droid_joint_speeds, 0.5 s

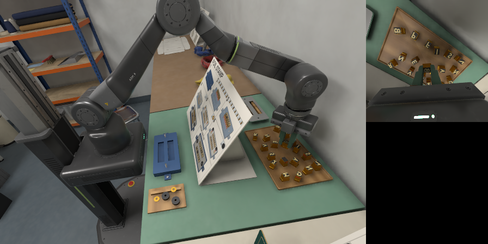R joints 10 60 55 0 65 -49, 696 -172 63, 0 0 -100, 63 -78 0, 17. Torso joints 444. Base. Camera 370 -568 541, -1 78 -62, 98 -10 -14

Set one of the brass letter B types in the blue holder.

[0.00, -0.50, 0.13, 0.00, 0.37, -0.29, 1.00, 0.000, 0.000, 0.000, 0.000]
